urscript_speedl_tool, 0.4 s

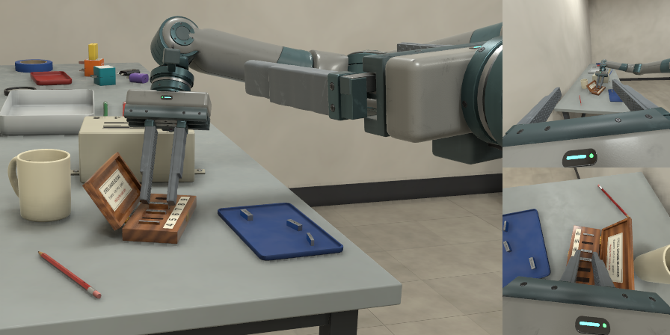R -131 387 1212, -5 82 -57, -100 0 10, 29. L 69 97 631, -48 7 87, 87 -5 48, 128. Camera 429, 1 27 96, 100 -3 0

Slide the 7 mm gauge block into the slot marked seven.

speedl(in_tool([-0.010, 0.000, 0.006, -0.01, 0.18, -0.01]), a=5) # right
rq_move(255) # right
speedl(in_tool([0.000, 0.000, 0.000, 0.00, 0.00, 0.00]), a=5) # left
rq_move(0) # left
